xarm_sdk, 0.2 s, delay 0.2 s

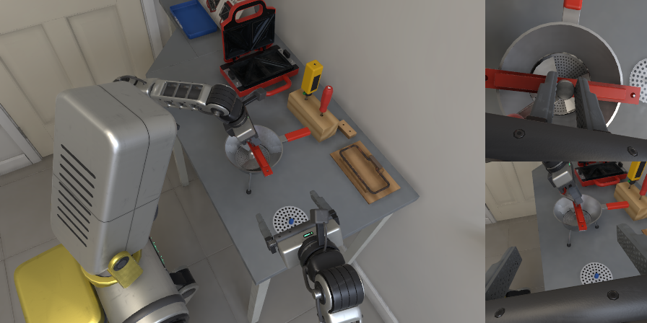R 374 -77 1150, 24 87 -43, 97 -19 16, 110. L 495 211 985, 44 -11 -89, -25 -97 0, 21. Base. Camera 108 -298 1815, 31 46 -83, 84 -54 2
right.set_servo_cartesian([374.0, -77.3, 1149.6, 159.7, -62.5, 97.3])
right.set_gripper_position(850)
left.set_servo_cartesian([494.7, 210.9, 985.2, -179.7, -27.0, -14.4])
left.set_gripper_position(164)
base.move(0.0, 0.0, 0.0)

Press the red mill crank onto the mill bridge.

right.set_servo_cartesian([373.6, -77.4, 1149.5, 159.6, -62.5, 97.3])
left.set_servo_cartesian([493.7, 211.0, 987.2, -179.7, -26.9, -14.4])
left.set_gripper_position(326)
base.move(-0.2, 0.0, 0.0)
